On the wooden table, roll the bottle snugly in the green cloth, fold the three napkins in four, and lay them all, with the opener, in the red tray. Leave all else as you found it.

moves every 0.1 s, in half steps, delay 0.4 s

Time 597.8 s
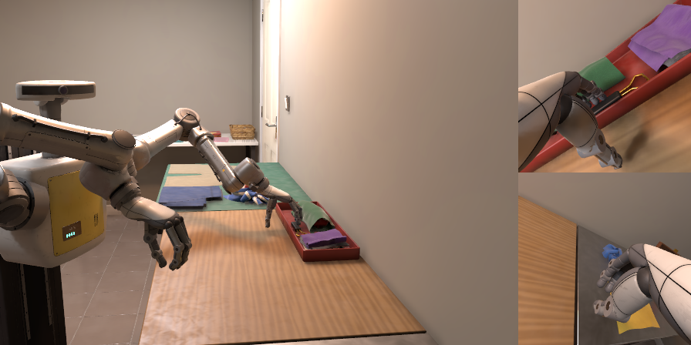C512 R453596485516599495594483470022t515532634i525569635m507570635r488570632e360517443 L520634666509600501401509486095t510504634i525394635m506392635r489393631e425550712

Li500500501
hold
L497498497500500502500i501500500m500504501
L499492498
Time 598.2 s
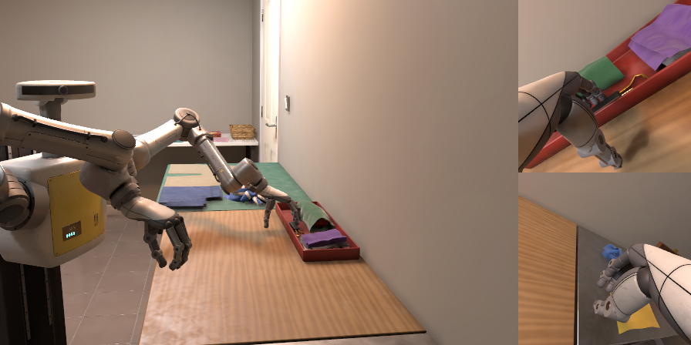C512 R453596485516599495594483470022t515532634i525569635m507570635r488570632e360517443 L519634665510600501402510485094t510504634i524394635m507393635r489393631e425550712

L498484500501500504500
L500474500501498504500m500502500
L500468500m500498499
L502464500500500502500m500497499
L503460505499498504500
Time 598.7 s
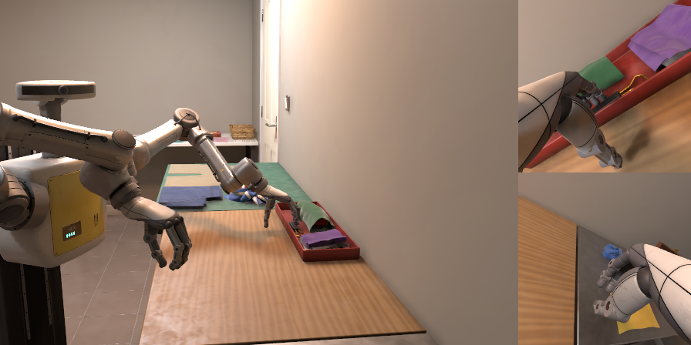C512 R453596485516599495594483470022t515532634i525569635m507570635r488570632e360517443 L519634665509600501402509485093t510504634i525394636m506395636r489393631e425550712

L508458508
L516458510
L523460514501498502500
L527466515
